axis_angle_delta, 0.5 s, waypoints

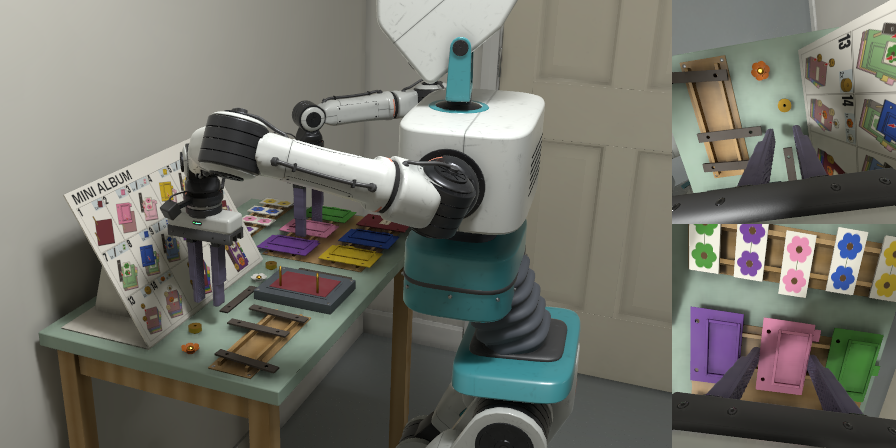R 463 -319 12, 0 0 -100, -8 -100 0, 77. L 480 158 44, 0 0 -100, 100 -9 0, 30. Base. Camera -188 1409 728, 30 -88 -36, -95 -32 0

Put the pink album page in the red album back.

right position: -1.0 2.8 6.0; rotation: -0.26 -0.69 0.68 0.1; gripper: 7.4
left position: 0.1 0.1 0.0
base: -0.1 0.0 0.0
